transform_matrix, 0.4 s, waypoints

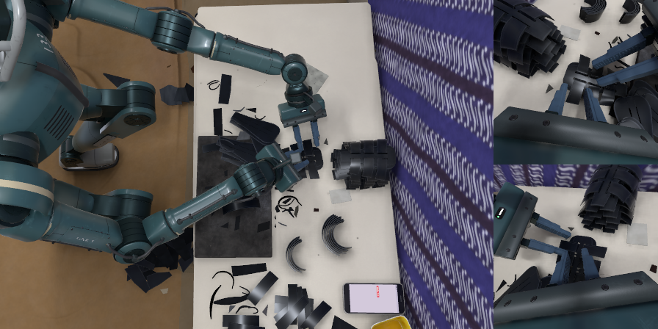R 620 -37 40, 60 44 -67, 55 -84 -6, 23. L 645 12 19, 20 -64 -74, -97 -24 -5, 32. Camera 507 -448 1279, -2 31 -95, 100 -2 -2
right matrix: 0.580 0.546 0.604 0.620 0.330 -0.836 0.439 -0.037 0.745 -0.055 -0.665 0.040; gripper: 0.023
left matrix: 0.150 -0.969 0.197 0.645 -0.726 -0.243 -0.643 0.012 0.671 -0.046 -0.740 0.019; gripper: 0.032

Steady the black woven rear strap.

left matrix: 0.150 -0.969 0.197 0.646 -0.726 -0.243 -0.643 0.011 0.671 -0.047 -0.740 0.018; gripper: 0.019
